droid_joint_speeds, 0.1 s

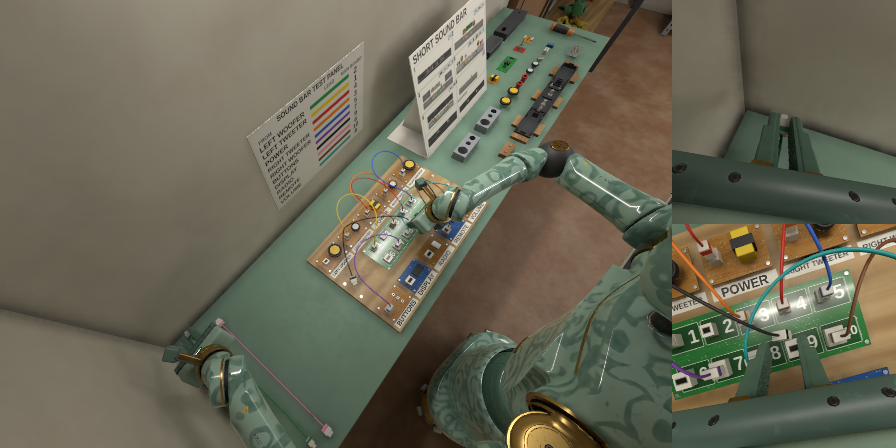R joints 96 21 -87 101 91 -106 108, 578 -49 59, 41 -1 -91, 9 -100 5, 29. L joints 79 70 -57 74 68 -48 -140, 692 603 159, 81 25 -53, 29 -96 0, 11. Torso joints 197. Base. Camera 357 392 869, 40 -28 -87, -66 -75 -6

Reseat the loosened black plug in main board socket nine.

[-0.07, -0.04, 0.00, -0.13, -0.10, 0.09, -0.12, 0.73, 0.00, 0.00, 0.00, 0.00, 0.00, 0.00, 0.00, 1.00, 0.000, 0.000, 0.000, 0.00]
